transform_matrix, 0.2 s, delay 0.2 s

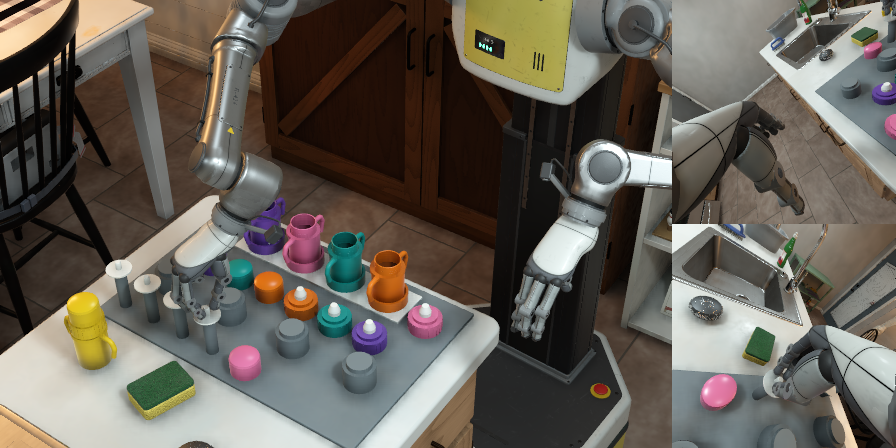R 820 -134 113, 0 0 -100, 91 -42 0, 10, tips 16 37 134, 26 63 136, 7 64 135, -11 43 72. L 552 333 183, 0 0 -100, -100 -1 0, 104, tips 9 10 133, 25 -112 135, 7 -113 135, -11 -113 131. Base. Camera 1700 908 1366, -59 -51 -63, -63 77 -3
right matrix: 0.418 0.908 0.002 0.820 0.908 -0.418 0.000 -0.134 0.001 0.002 -1.000 0.113; gripper: 0.010; thumb: 0.016 0.037 0.134; index: 0.026 0.063 0.136; middle: 0.007 0.064 0.135; ring: -0.011 0.043 0.072
left matrix: 0.008 -1.000 0.004 0.552 -1.000 -0.008 -0.003 0.333 0.003 -0.004 -1.000 0.183; gripper: 0.104; thumb: 0.009 0.010 0.133; index: 0.025 -0.112 0.135; middle: 0.007 -0.113 0.135; ring: -0.011 -0.113 0.131
base: 0.000 0.000 0.000

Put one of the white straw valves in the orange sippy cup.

right matrix: 0.418 0.908 0.003 0.819 0.908 -0.418 0.000 -0.134 0.001 0.002 -1.000 0.109; gripper: 0.000; thumb: 0.017 0.038 0.135; index: 0.025 0.058 0.136; middle: 0.007 0.056 0.135
